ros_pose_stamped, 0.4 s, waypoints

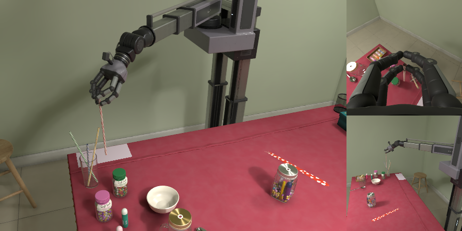R 792 681 1151, 63 53 -57, 65 -76 2, 0, tips 18 -8 146, 18 5 146, -18 10 148, -18 -9 147. Camera 901 1667 1648, -31 -81 -50, -94 35 3
pose: {position: {x: 0.7925, y: 0.6809, z: 1.1514}, orientation: {x: -0.830, y: -0.311, z: -0.437, w: 0.154}}
gripper: {position: 0.0000}
thumb: {thumb_x: 0.0184, thumb_y: -0.0082, thumb_z: 0.1461}
index: {index_x: 0.0184, index_y: 0.0050, index_z: 0.1461}
middle: {middle_x: -0.0184, middle_y: 0.0097, middle_z: 0.1475}
ring: {ring_x: -0.0184, ring_y: -0.0090, ring_z: 0.1471}

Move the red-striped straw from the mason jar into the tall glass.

pose: {position: {x: 0.8451, y: 0.6472, z: 1.1504}, orientation: {x: -0.834, y: -0.300, z: -0.437, w: 0.149}}
thumb: {thumb_x: 0.0184, thumb_y: -0.0058, thumb_z: 0.1452}
index: {index_x: 0.0184, index_y: 0.0010, index_z: 0.1442}
middle: {middle_x: -0.0184, middle_y: 0.0015, middle_z: 0.1441}
ring: {ring_x: -0.0184, ring_y: -0.0014, ring_z: 0.1439}
